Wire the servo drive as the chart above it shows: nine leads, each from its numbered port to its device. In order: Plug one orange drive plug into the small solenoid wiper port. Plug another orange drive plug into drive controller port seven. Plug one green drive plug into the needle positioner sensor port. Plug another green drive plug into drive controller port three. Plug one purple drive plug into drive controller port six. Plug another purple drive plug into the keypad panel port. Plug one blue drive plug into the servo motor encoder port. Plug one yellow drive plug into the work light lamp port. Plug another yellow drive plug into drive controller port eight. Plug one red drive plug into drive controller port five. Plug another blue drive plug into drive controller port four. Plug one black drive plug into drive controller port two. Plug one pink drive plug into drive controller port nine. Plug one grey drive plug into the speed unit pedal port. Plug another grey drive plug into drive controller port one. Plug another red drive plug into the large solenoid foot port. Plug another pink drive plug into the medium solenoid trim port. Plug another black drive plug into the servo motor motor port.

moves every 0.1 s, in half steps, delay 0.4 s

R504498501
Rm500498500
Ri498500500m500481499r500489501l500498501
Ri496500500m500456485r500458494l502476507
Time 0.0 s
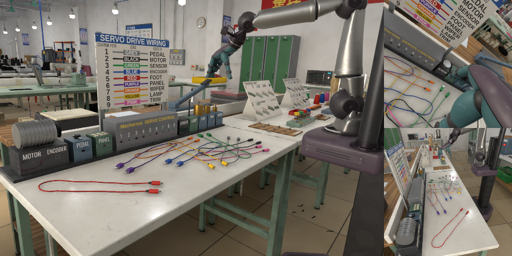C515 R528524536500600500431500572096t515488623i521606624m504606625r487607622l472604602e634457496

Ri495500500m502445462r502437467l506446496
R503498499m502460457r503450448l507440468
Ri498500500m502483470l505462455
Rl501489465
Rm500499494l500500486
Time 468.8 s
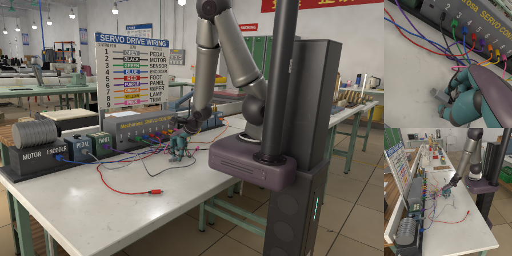C515 R487604501496600497440500580012t515528624i515566625m506544574r490540566l478539560e514470455

Re523492556
R504480501499502502500
R504454501497508503500
R508430501494518509500
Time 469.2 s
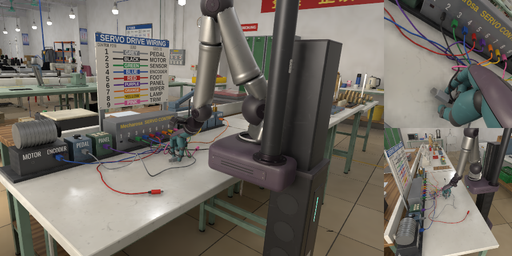C515 R487604501496600497440500580012t515528624i515566625m506544574r490540566l478539560e518467467

R513416501492530514500
R514414501491540518500
R513422499490540520500
R514436497489536517500
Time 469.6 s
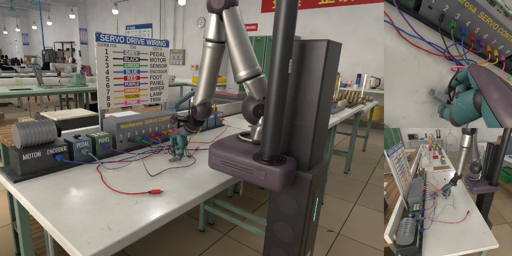C515 R487600501495600497442500581012t515528624i515566625m506544574r490540566l478539560e528463468

R512460498492524510500
hold
hold
R502498501500502500500
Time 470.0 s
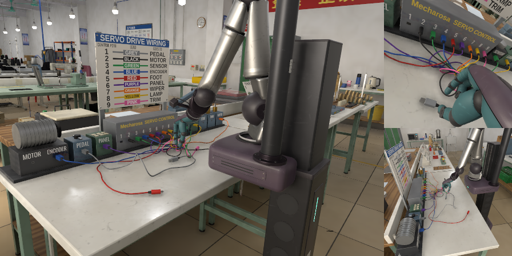C515 R488587501484599494460499591012t515528624i515566625m506544574r490540566l478539560e550458464

hold
R502500501
hold
hold
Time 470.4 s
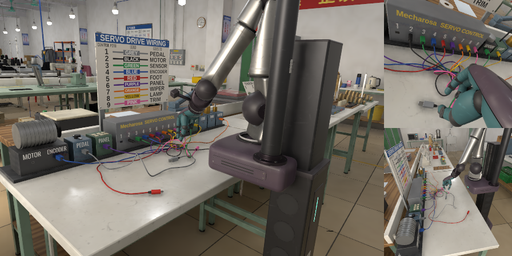C515 R489583501481598493467500594012t515528624i515566625m506544574r490540566l478539560e555458464

hold
hold
R520506521501506496500
R539512543503512493500
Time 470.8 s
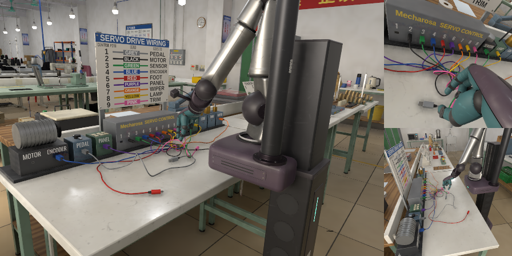C515 R489583501481598493467500595012t515528624i515566625m506544574r490540566l478539560e555458464

R559520567503518488500
R569524579503522486500
R568522579504522484500
R558520566503520486500
R539512543
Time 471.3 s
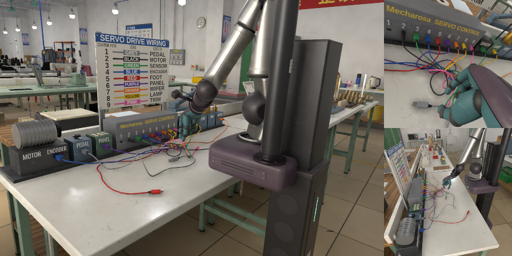C515 R493584505483598495471500596012t515528624i515566625m506544574r490540566l478539560e554458464

hold
hold
hold
hold
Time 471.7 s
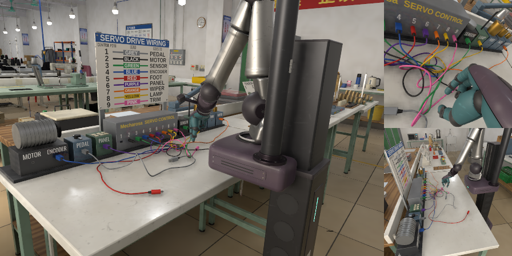C515 R504588518491600498483501599012t515528624i515566625m506544574r490540566l478539560e546459465

hold
hold
hold
R499500502
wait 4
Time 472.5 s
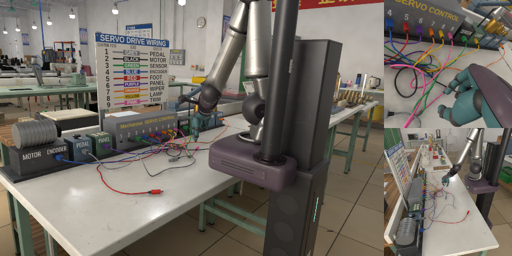C515 R505588519491600498484500599012t515528624i515566625m506544574r490540566l478539560e546459465

R484496485502492490500t500502500i500497500m500500499
R463494468506480481500t501506499i501492498m500500498r500500498l501501498
R439490448509468467500t500502500i500497500m500499500r499500500l501500500
R422492432513458456500t500499500i500502500m500500501
R413508422520454445500r500500501
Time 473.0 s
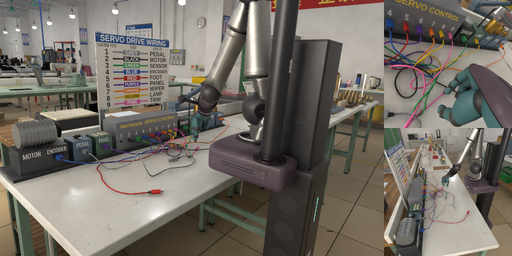C515 R504588519491600498484500599012t515528624i515566625m506544574r490540566l478539560e545459465

R411526417524452441500
R422546426525458443500
R438558441524466451500e364556446
R463564464518478466500
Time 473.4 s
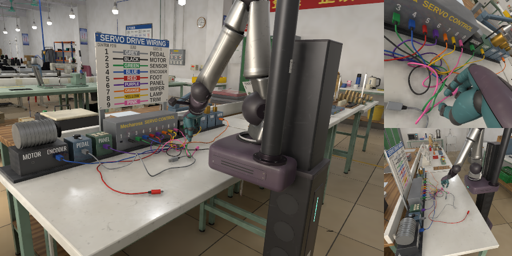C515 R497587513506600503470499595007t515531624i515562625m506543574r490540566l479539559e542459463

R485564483512488481500
R498546495
R502524501
hold
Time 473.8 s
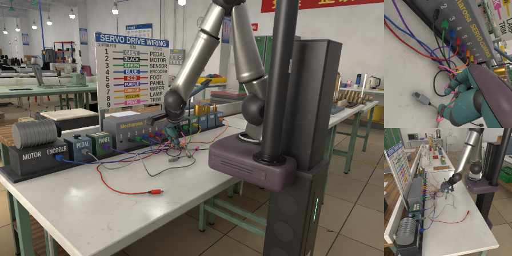C515 R484593501535591522447500585010t515529624i515564625m506544575r490540566l479539560e522465457

hold
hold
R502516501
R503530499
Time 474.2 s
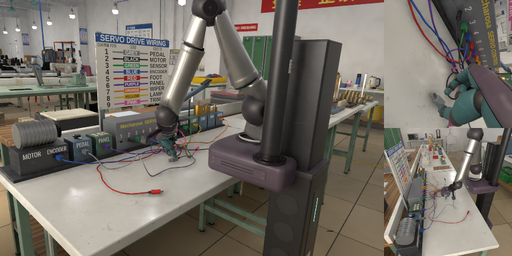C515 R482601499541587529443500582010t515529624i515564625m506544575r490540566l479539560e510473452

R503530499
hold
hold
hold
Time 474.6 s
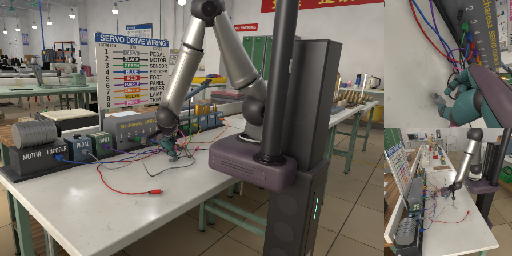C515 R482602499541587528443500582010t515529624i515564625m506544575r490540566l479539560e509473452

hold
Rt500504500i500497500
hold
Ri500496500
Rt500503500i500496500
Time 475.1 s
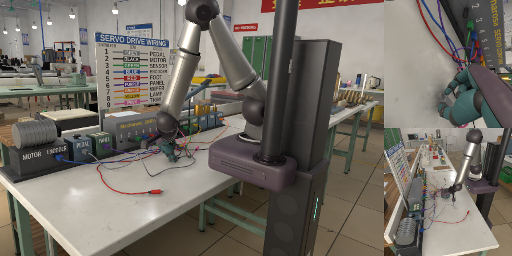C515 R482605499541587528443500582010t515529624i515564625m506544575r490540566l479539560e506476451

Rt500503500i500496500
Rt500501500i500501500
Rt500505498i501494498m500500499r500500499l500500499
Rt501513496i502486495m500500497r500500497l500500498
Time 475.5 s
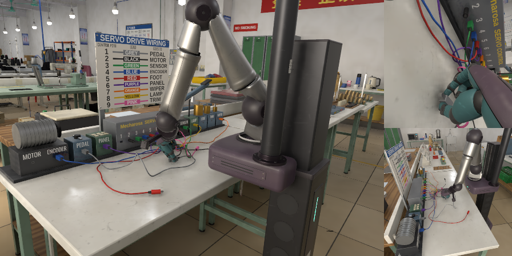C515 R482605499541587528443500582005t515533624i515561625m506544575r490540566l479539560e506476451

Rt502518493i503481492l501500497
Ri503482493m500500497r500500497
Rt502518493m500500497r500500497l501501497
Rt502518494m500500497r500500497
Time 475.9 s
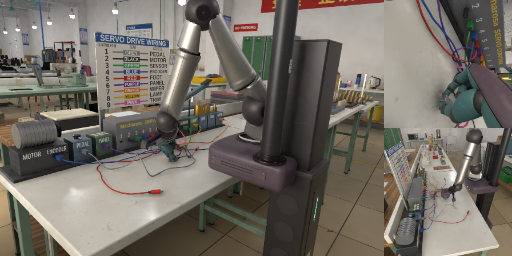C515 R482605499541587528443500582002t515534624i516559625m507544573r490540565l479539559e506476451

Rm500500497r500500497l500500498
Rm500500497r500500497l500500498
hold
Rm500500497r500501498l500501498
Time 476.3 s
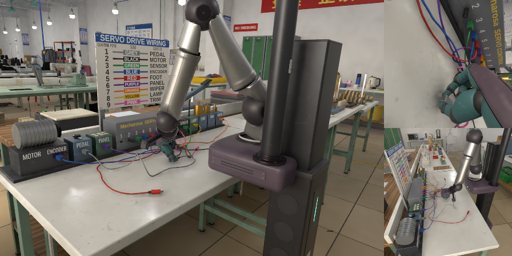C515 R482605499541587528443500582001t515535623i516558625m507544570r490540561l479540555e506476451

R506498502500502500500
R513486512500516500500m500500497r500501498
R524472520501532498500
R530472527501542498500m500501498r499501499l500501499
R535478527501544496500
R527490519501532498500
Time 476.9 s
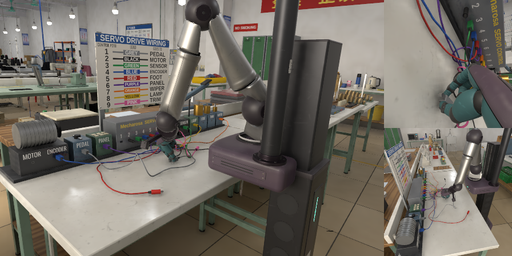C515 R483605499541587528443500582001t515535624i516559625m507544565r490541558l479540552e506476451

Rr500502499
hold
hold
hold
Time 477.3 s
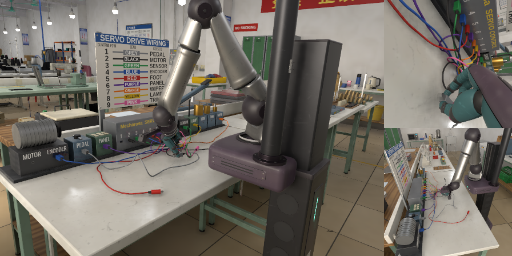C515 R487601503547586519463500593002t515535624i516559625m507545563r490541556l478541551e507474455

hold
hold
R504498501
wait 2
R519500507502514494500
R533502513502526490500e483510506
R541504516503536488500
R539504516502536490500
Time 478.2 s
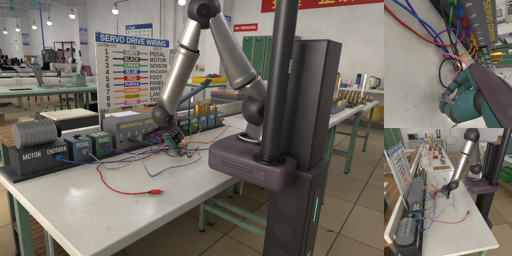C515 R488601504548586517467500595002t515535624i516559625m507545563r490543556l478541551e507474457

R527502509500526494500
hold
hold
hold
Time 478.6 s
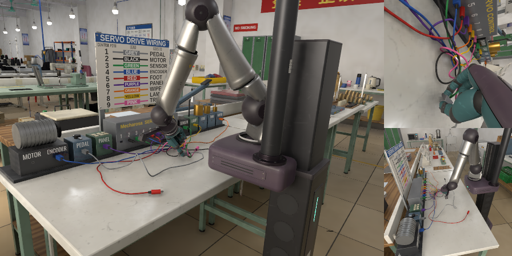C515 R492601505553584512478500598002t515535624i516559625m507545563r490543556l478541551e505475457

R502500501
hold
hold
hold
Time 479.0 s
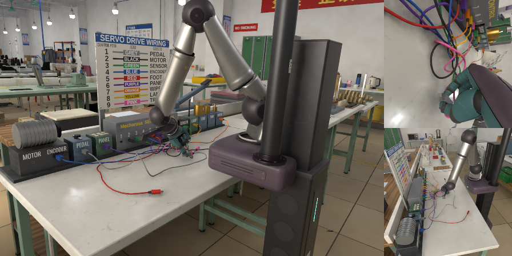C515 R496602506557582506489500599002t515535624i516559625m507545563r490543556l478541551e503476459

R516504502501506509500
R528508505500510517500
R528506505500510517500
hold
hold
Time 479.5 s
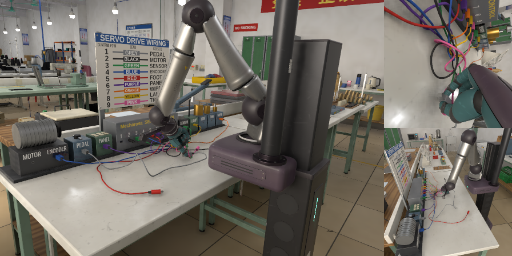C515 R496602506557582506489500599002t515535624i516559625m507545563r490543556l478541551e503477459

R503500499499502502500
hold
hold
hold
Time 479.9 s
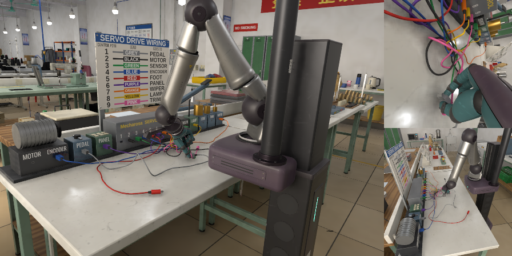C515 R499603507550586503494500600002t515535624i516559625m507545563r490543556l478541551e505475460

hold
hold
hold
hold
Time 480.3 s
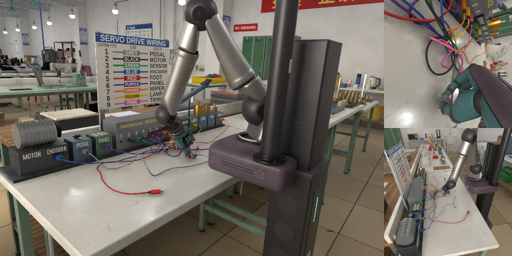C515 R499603506550587503495500600002t515535624i516559625m507545563r490543556l478541551e505475460

R506504502500500506500
R507506503500500511500
R508506501500500511500
hold
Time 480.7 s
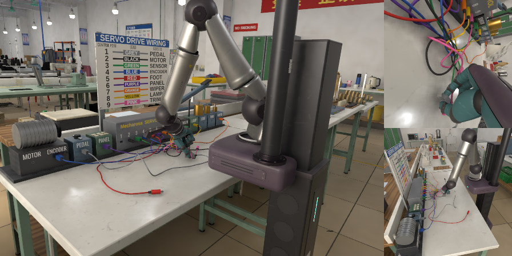C515 R499603506550587502495500600002t515535624i516559625m507545563r490543556l478541551e505475460

hold
hold
hold
hold
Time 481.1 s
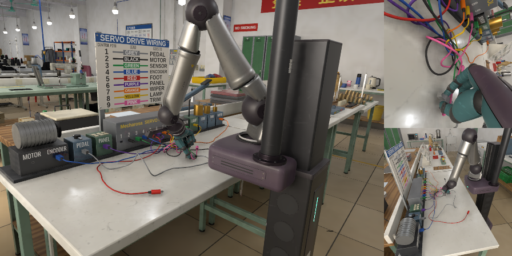C515 R499604507546589502495500600002t515535624i516559625m507545563r490543556l478541551e506475460

Rt502516494i503484494m500499501r500500501
Rt501507497i501492497m500499504r500500503l500499501
Rt500497500i500502500m499499508r500498507l501498506
Rt500494501i499506501m499499509r500498508l501498507
Rt500494501i499507501r500498506
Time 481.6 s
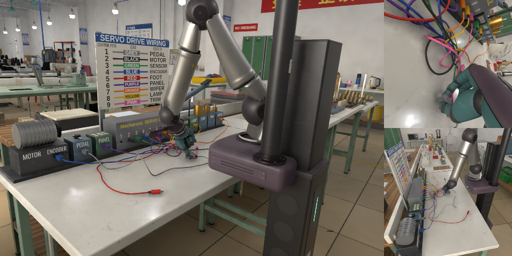C515 R499604507545589503495500600002t515535624i516559625m507545563r490543556l478541551e506474459

Rl500500503
Rt500498500i500503500m500500502r500500502
Ri500502500r500500501l500500501
hold
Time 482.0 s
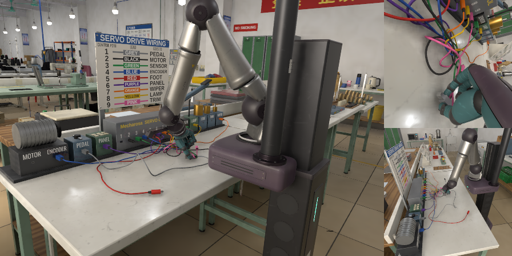C515 R499604507545589502495500600009t515530624i515564626m506543572r490541564l479539558e506474459

Ri499501500
hold
hold
R478476500
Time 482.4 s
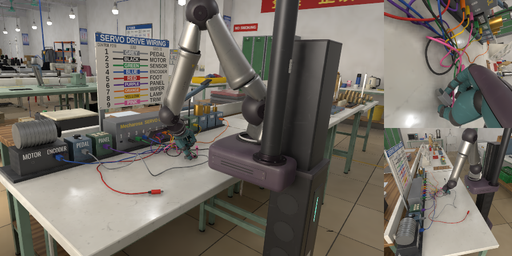C515 R499604507545589502495500600011t515528624i515566626m506543574r490540566l479539559e506474459

R461450501500500506500i500500499
R464418505497500529500i500499500
R493400512496500552500
R542412525498500570500
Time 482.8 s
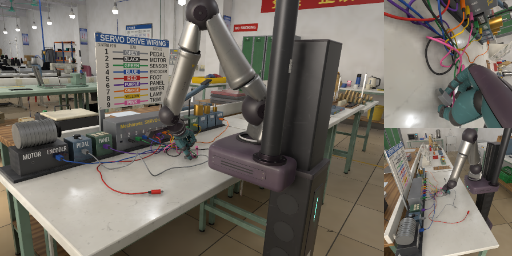C515 R499604507545589502495500600012t515528624i515566626m506543574r490540566l479539559e506474460

R581440535497500577500
R597472532496500569500
R592492524497500557500
R565500511496500537500
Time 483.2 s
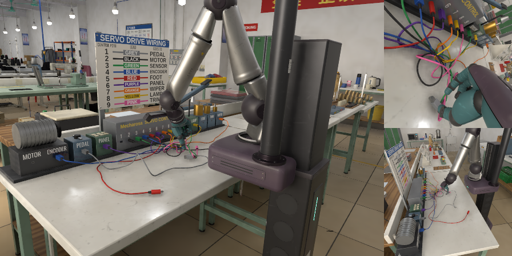C515 R494592508529596501495500600011t515528624i515565626m506543574r490540566l479539559e519466461

hold
hold
hold
hold
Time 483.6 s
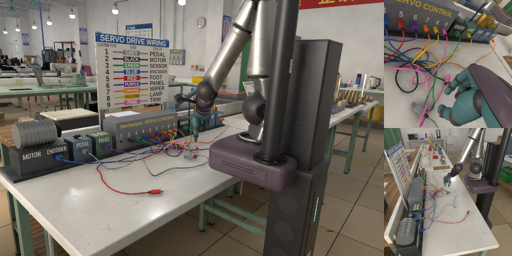C515 R507586514491600500495500600011t515528624i515565626m506543574r490540566l479539559e550458464

hold
R500512489500510496500t500502499i500497499
R497526475500520489500t501511497i502488497m500500498r500500498l500500499
R495544464500528485500t500504499i501495499m500500499r500499500l501500500
R493558463500530485500t501512497i502488496m500500498r500500498l500500499e360522478
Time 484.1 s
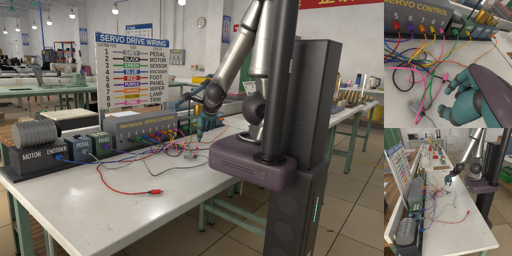C515 R509586514486599499495500600011t515528624i515565626m506543574r490540566l479539559e556458464

R493562474500524489500t499497502i499504502m500500501r500500501l500500501e358532473
R495558485499516491500t500503499i500496499m500501500r500501500l500500499e372536475
R498540495t499493502i498507502m500500502r500500502l500500501
R501520498499504497500t500496501i499505501m500500501r500500501
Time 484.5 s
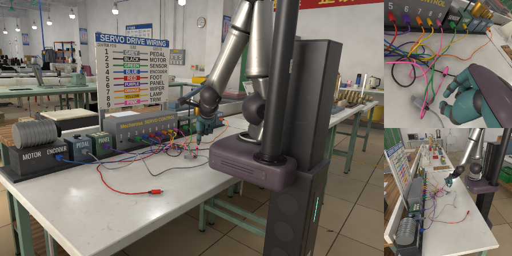C515 R508592509493600500508500600000t516536622i517556623m506543573r490540565l479539559e541460463

hold
hold
R502500501
hold
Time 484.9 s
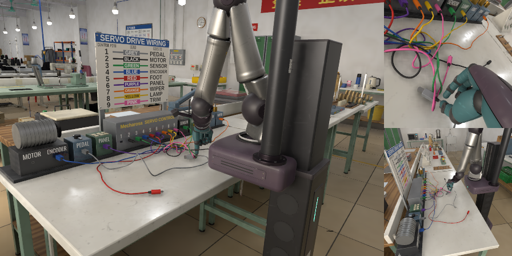C515 R508600507497600501515500599001t515535623i516558624m506544574r490540566l479539559e526464460

R499508502
R497518501500504496500
R497524501499504493500
R497518501
hold
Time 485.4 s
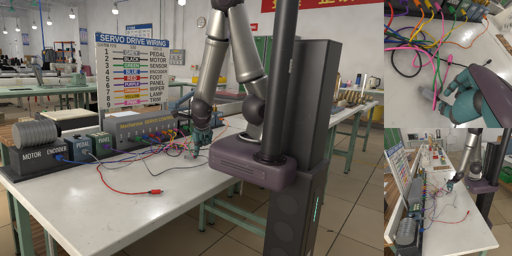C515 R508600507497600501515500599005t515532624i515561625m506544574r490540566l478539560e523465460

hold
hold
Rt500504500i501496500
hold
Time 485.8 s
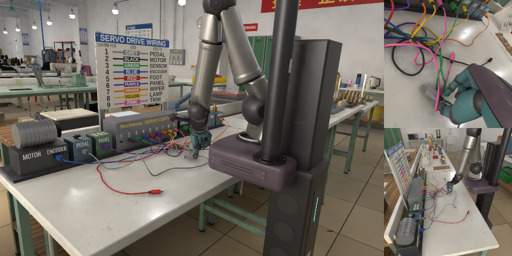C515 R507604507500600500517500599005t515532624i515561625m506544574r490540566l478539560e517467459

Rt500504500
Rt500504500i500496500
hold
Rt500503500i500496500
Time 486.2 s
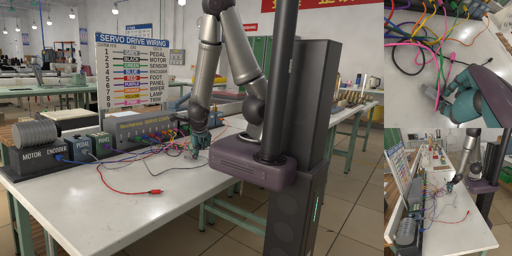C515 R507604507500600500517500599001t515535624i516559625m506544574r490540566l478539560e517467459

Rt500504500i501495500
Ri501497500
Ri501496499
Rt500510497i501490497m500500498r500500498l501500498
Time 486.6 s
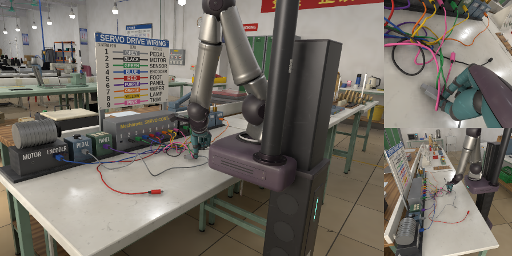C515 R507604507500600500517500599000t515538624i516555626m506544574r490540566l478539560e517467459

Rt501511496i502488496m500500497r500500497
Rt501511496i502488496m500500497l501500497
Rt501512496m500500497r500500497
Rm500500497r500500497l501500497
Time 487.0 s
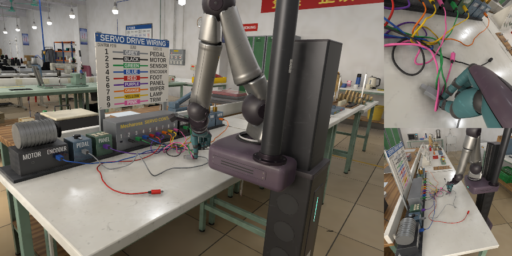C515 R507604507500600500517500599000t515538625i517555626m506544574r490540566l478539560e517467459

Rt500513496i501488496m500500497r500500497
Rm500500497r500500497l500500498
Rt501514496m500500497r500500497l500500498
Ri502488495m500500497l500500498
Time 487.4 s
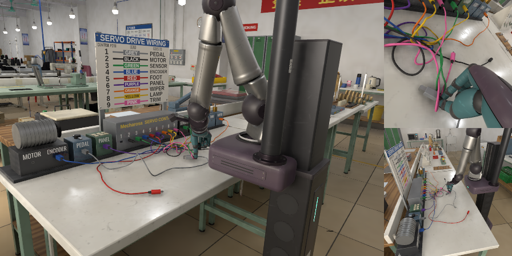C515 R507604507500600500517500599000t516538625i517553626m506544570r490540562l479539556e517467459

Rt501515495m500500497r500501498l500501498
R502494501501500498500
R502486501500500496500m500501498r499501499
R502482501499500493500r499501499l500501499
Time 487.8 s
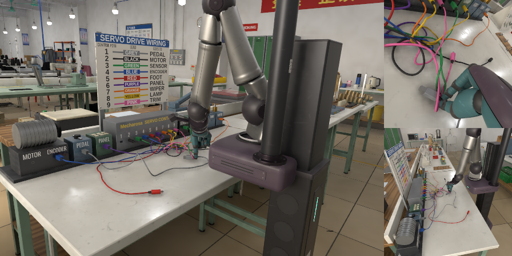C515 R507604507500600500517500599000t515538625i516553626m506544566r491540559l479539553e517467459

R504486501
Rr500501499l500501499
Rr500502499
hold
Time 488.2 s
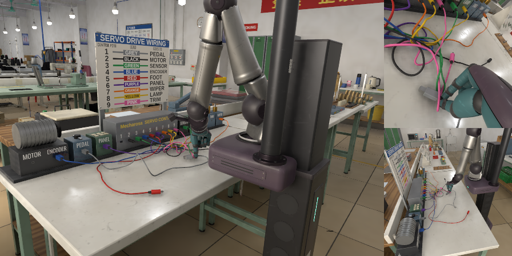C515 R507602507501600500517500599000t515539625i516554626m506544563r490541557l479540552e519467460

hold
R519494497
R535490494
R535492494
hold
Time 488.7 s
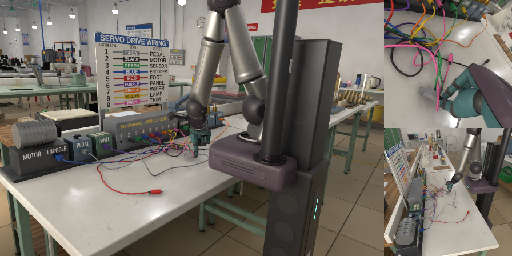C515 R507601507503600500517500599000t515539625i516554626m506545563r490543556l478541551e521465461

hold
R503498499
hold
hold
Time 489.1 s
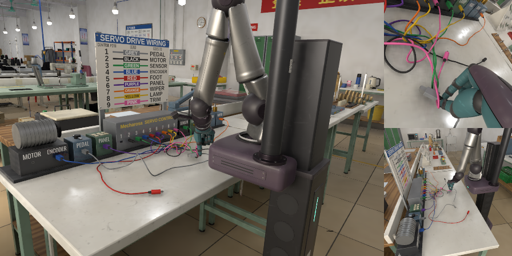C515 R511600506503600500517500599000t515539625i516554626m506545563r490543556l478541551e524464461

hold
R502504512499496497500
R501508518499494493500
R501508518499494493500
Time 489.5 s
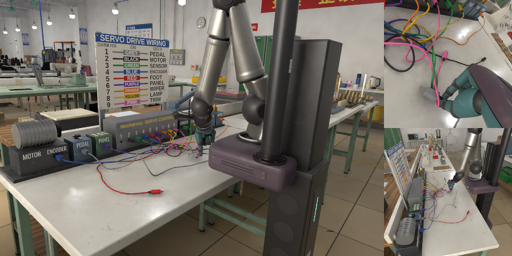C515 R512600506503600500517500599000t515539625i516554626m506545563r490543556l478541551e525464461

R502504512
hold
Rt501512496i502487496
hold
hold
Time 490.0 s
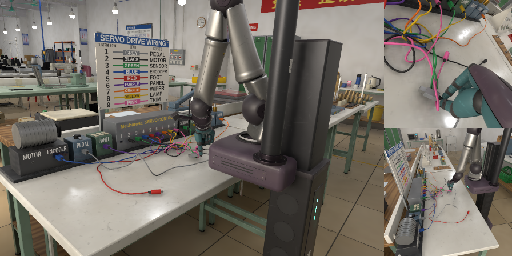C515 R512601508506600499515500599000t515539625i516554626m506545563r490543556l478541551e523465462

hold
Rt501511497i502491497m500500501r500500501l500500501
R512496498500498500500r500499501
R529492497499494497500m500500502r500499502l501500502
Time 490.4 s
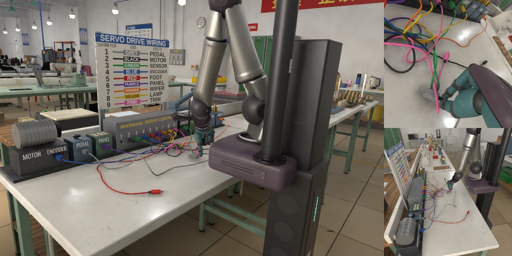C515 R512601509507600499514500599000t515538625i516553626m506545563r490543556l478541551e522465462

R536492497499492497500t500512496i501490497
R527494498
hold
Rl500499500
